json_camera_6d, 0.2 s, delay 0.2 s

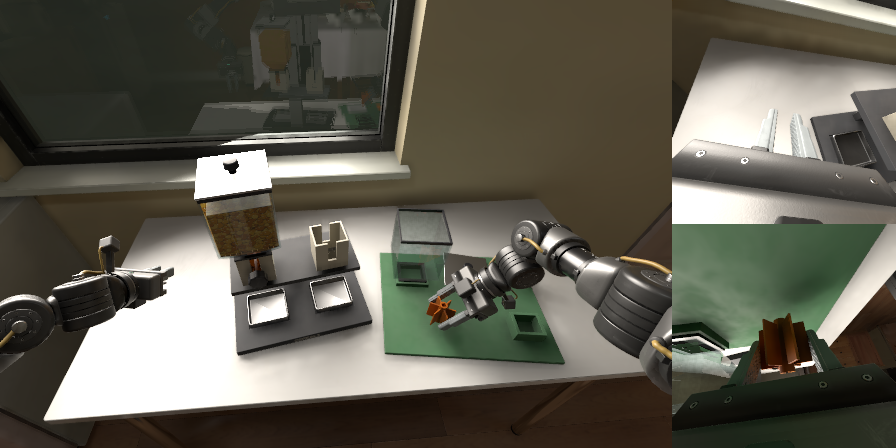R 249 212 786, -66 59 46, 12 69 -71, 60. L -391 108 736, 7 -10 99, 100 6 -7, 20. Base. Camera 757, 0 -72 -69
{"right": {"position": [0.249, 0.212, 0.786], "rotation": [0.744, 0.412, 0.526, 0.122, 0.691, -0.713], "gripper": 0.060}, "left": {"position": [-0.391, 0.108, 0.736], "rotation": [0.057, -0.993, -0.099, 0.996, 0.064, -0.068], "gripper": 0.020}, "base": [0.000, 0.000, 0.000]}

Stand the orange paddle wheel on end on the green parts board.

{"right": {"position": [0.248, 0.224, 0.796], "rotation": [0.744, 0.421, 0.518, 0.113, 0.685, -0.720], "gripper": 0.050}, "left": {"position": [-0.391, 0.108, 0.736], "rotation": [0.057, -0.993, -0.099, 0.996, 0.064, -0.068], "gripper": 0.020}, "base": [0.000, 0.000, 0.000]}
